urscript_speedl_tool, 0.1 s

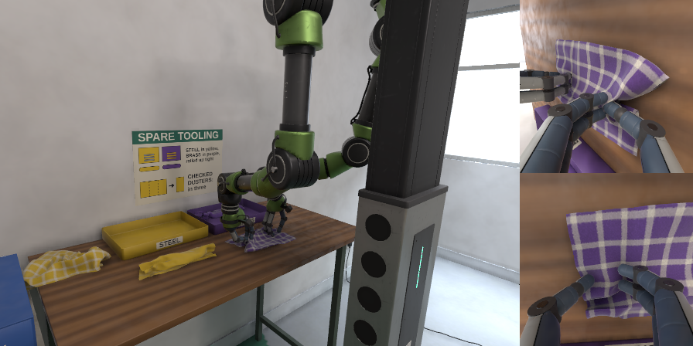R 79 486 1176, -1 100 0, -73 -1 -68, 31, tips 0 -25 146, 12 24 147, -12 23 146. L -30 471 1070, 43 78 44, -54 62 -57, 0, tips 0 5 145, 12 -7 146, -12 -6 146. Base. Camera 1344, 1 21 98, 100 -4 0

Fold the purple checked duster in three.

speedl(in_tool([-0.001, 0.014, -0.002, 0.00, 0.00, 0.00]), a=5) # right
rq_move(209) # right
set_thumb([0.000, 0.031, -0.001]) # right
set_index([0.000, -0.024, -0.005]) # right
set_middle([0.000, -0.015, -0.003]) # right
speedl(in_tool([0.000, -0.006, 0.001, 0.00, 0.00, 0.00]), a=5) # left
rq_move(255) # left
set_thumb([0.000, 0.000, 0.000]) # left
set_index([0.000, 0.000, 0.000]) # left
set_middle([0.000, 0.000, 0.000]) # left
set_base([0.000, 0.000, 0.00])
